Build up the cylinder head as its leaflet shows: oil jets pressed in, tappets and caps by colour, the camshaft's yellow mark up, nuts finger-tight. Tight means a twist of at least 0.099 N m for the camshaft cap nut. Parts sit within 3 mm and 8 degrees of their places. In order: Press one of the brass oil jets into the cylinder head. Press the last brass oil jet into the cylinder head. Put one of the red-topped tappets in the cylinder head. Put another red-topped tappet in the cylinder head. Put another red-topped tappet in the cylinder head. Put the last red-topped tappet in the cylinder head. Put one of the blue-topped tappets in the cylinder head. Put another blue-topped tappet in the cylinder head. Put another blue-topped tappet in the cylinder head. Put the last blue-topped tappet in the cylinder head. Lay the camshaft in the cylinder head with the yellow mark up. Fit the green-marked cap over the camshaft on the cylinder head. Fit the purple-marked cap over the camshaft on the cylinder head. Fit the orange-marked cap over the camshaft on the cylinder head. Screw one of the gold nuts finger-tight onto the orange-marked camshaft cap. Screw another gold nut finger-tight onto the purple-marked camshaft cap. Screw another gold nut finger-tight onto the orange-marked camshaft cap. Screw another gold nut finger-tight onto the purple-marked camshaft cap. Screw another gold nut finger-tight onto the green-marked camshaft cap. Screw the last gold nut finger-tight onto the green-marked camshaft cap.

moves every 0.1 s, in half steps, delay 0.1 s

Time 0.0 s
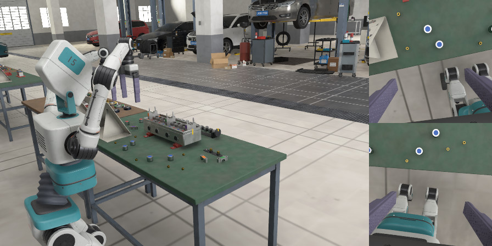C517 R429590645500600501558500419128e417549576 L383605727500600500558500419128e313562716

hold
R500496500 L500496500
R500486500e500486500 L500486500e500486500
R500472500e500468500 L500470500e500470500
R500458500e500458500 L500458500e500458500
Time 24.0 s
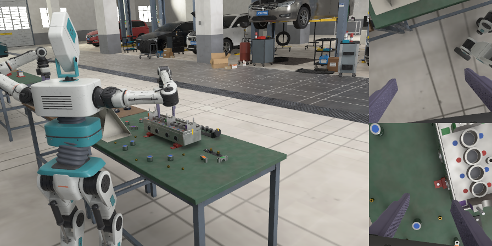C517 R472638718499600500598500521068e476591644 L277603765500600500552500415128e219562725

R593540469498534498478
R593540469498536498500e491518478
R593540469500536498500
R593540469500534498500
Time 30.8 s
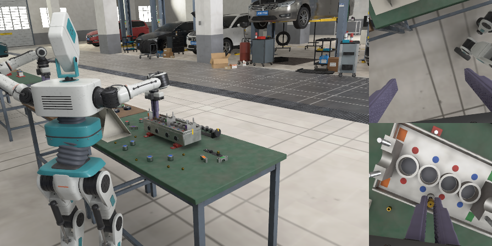C517 R445654780500600500581500442012e463579707 L277603765500600500552500415128e219562725

hold
R500502500
R500506498
R500510498
R500512500
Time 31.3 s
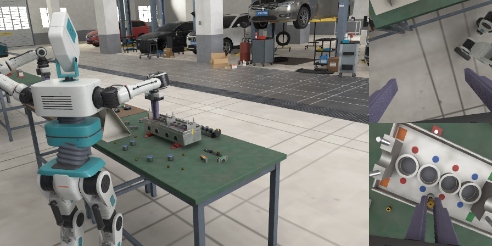C517 R445655780500600500581500442012e464579707 L277603765500600500552500415128e219562725

R500512500
R500512500
R500512500
R500510500
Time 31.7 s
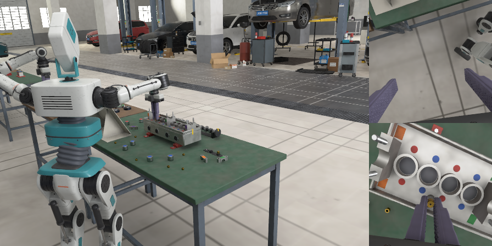C517 R445658780500600500581500442012e464581708 L277603765500600500552500415128e219562725

R500510500
R500512500
R500514500
R500518500500500500500
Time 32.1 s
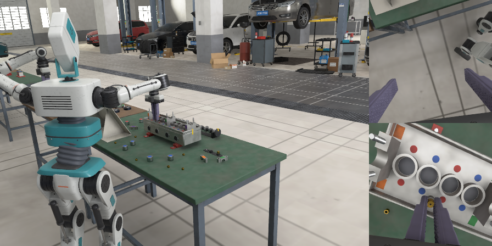C517 R445659780500600501581500442012e464581708 L277603765500600500552500415128e219562725

R500524500
R500528500
R502502502
R502502500
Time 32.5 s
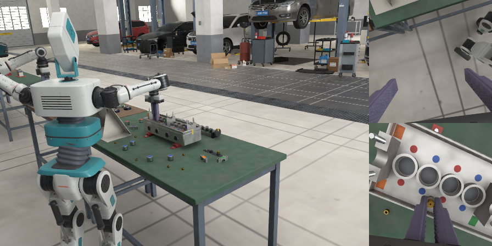C517 R445659780500600501581500442012e464581708 L277603765500600500552500415128e219562725

hold
hold
hold
hold
R500498500
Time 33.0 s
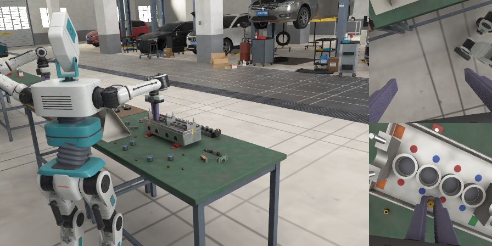C517 R445659780500600500582500442012e464581708 L277603765500600500552500415128e219562725

R500496500
hold
hold
hold
R500500500
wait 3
R500500500500500500512
hold
hold
